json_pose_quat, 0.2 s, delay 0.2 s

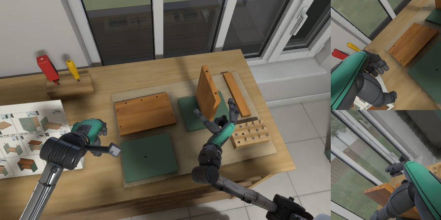R 521 -71 243, 100 3 -5, 4 -100 6, 96, tips 15 -12 123, 24 105 124, 6 106 125, -10 40 67, -22 39 60. L 487 303 235, -1 -1 -100, -97 25 1, 50, tips 15 -14 124, 21 -79 125, 4 -79 125, -13 -80 121, -28 -81 109. Base. Camera 191 179 880, 49 -12 -87, -24 -97 1
{"right": {"position": [0.521, -0.071, 0.243], "rotation": [0.009, 0.724, 0.033, 0.689], "gripper": 0.096, "thumb": [0.015, -0.012, 0.123], "index": [0.024, 0.105, 0.124], "middle": [0.006, 0.106, 0.125], "ring": [-0.010, 0.040, 0.067], "little": [-0.022, 0.039, 0.060]}, "left": {"position": [0.487, 0.303, 0.235], "rotation": [0.006, 0.613, -0.790, 0.001], "gripper": 0.050, "thumb": [0.015, -0.014, 0.124], "index": [0.021, -0.079, 0.125], "middle": [0.004, -0.079, 0.125], "ring": [-0.013, -0.080, 0.121], "little": [-0.028, -0.081, 0.109]}, "base": [0.000, 0.000, 0.000]}

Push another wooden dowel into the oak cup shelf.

{"right": {"position": [0.512, -0.089, 0.225], "rotation": [0.007, 0.748, 0.157, 0.645], "gripper": 0.067, "thumb": [0.015, 0.007, 0.125], "index": [0.024, 0.085, 0.126], "middle": [0.006, 0.088, 0.125], "little": [-0.021, 0.039, 0.061]}, "left": {"little": [-0.028, -0.082, 0.109]}}
